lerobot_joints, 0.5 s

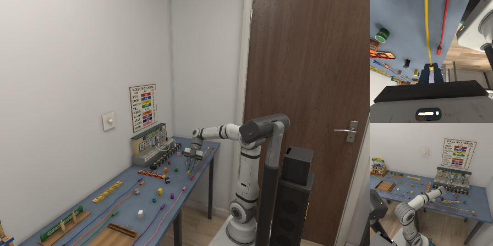R joints 14 -7 116 35 89 47, 377 51 61, -11 62 -78, -93 -34 -13, 10. Torso joints 148. Base. Camera -205 836 622, 59 -76 -27, -79 -61 -1
{"j1.pos": 14.2, "j2.pos": -6.8, "j3.pos": 115.9, "j4.pos": 34.7, "j5.pos": 89.4, "j6.pos": 47.0, "grip.pos": 10, "t1.pos": 148.3, "forward.pos": 0.0, "left.pos": 0.0, "turn_left.pos": 0.0}

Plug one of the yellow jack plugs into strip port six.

{"j1.pos": 14.2, "j2.pos": -12.9, "j3.pos": 104.8, "j4.pos": 29.8, "j5.pos": 91.6, "j6.pos": 38.6, "grip.pos": 0, "t1.pos": 148.4, "forward.pos": 0.2, "left.pos": 0.0, "turn_left.pos": 0.0}
